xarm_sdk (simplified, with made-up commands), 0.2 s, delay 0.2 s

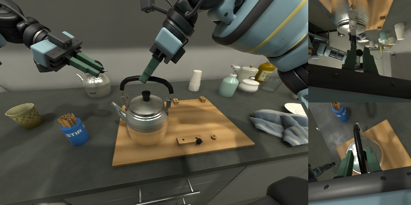R 465 -74 243, 23 52 -82, 92 -39 1, 28. L 530 64 251, -18 -80 -57, 89 -38 26, 16. Base. Head -15 34. Camera 179 -23 346, 80 -21 -56, -26 -97 0
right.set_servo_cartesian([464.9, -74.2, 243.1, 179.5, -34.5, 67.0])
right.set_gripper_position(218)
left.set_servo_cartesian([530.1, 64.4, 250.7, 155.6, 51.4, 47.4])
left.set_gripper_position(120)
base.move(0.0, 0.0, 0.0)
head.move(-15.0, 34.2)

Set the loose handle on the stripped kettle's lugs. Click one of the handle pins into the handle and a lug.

right.set_servo_cartesian([448.1, -95.0, 267.7, 179.5, -34.6, 54.4])
right.set_gripper_position(303)
left.set_servo_cartesian([516.2, 61.4, 211.2, 155.7, 51.5, 47.5])
left.set_gripper_position(0)
head.move(-15.0, 34.0)
